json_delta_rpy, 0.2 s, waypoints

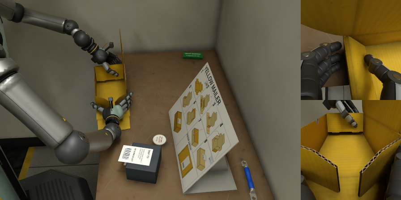R 479 6 25, 35 93 -12, 94 -34 8, 126, tips 0 -97 131, 23 86 142, 0 76 145, -23 76 146. L 567 200 48, 57 -34 -75, -49 -87 2, 43, tips 0 34 145, 23 -26 147, 0 -26 146, -23 -26 146. Base. Camera 209 -1027 942, 31 69 -66, 91 -42 -2

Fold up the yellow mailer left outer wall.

{"right": {"position": {"x": -1.8, "y": -0.5, "z": -9.4}, "rotation": {"roll": 2.8, "pitch": -0.2, "yaw": 0.1}, "thumb": {"thumb_x": 0.0, "thumb_y": 7.7, "thumb_z": 5.6}, "index": {"index_x": 0.0, "index_y": -7.6, "index_z": 3.8}, "middle": {"middle_x": 0.0, "middle_y": -9.1, "middle_z": 3.5}, "ring": {"ring_x": 0.0, "ring_y": -11.6, "ring_z": 4.4}}, "left": {"position": {"x": -2.0, "y": 5.9, "z": -0.9}, "rotation": {"roll": 0.7, "pitch": 1.0, "yaw": 2.0}, "grip": 0.29, "thumb": {"thumb_x": 0.0, "thumb_y": -2.2, "thumb_z": -0.4}, "index": {"index_x": 0.0, "index_y": 5.1, "index_z": 0.0}, "middle": {"middle_x": 0.0, "middle_y": 3.3, "middle_z": 0.0}, "ring": {"ring_x": 0.0, "ring_y": 4.0, "ring_z": 0.0}}, "base": {"forward": -0.1, "left": 0.0, "turn_left": 0.0}}
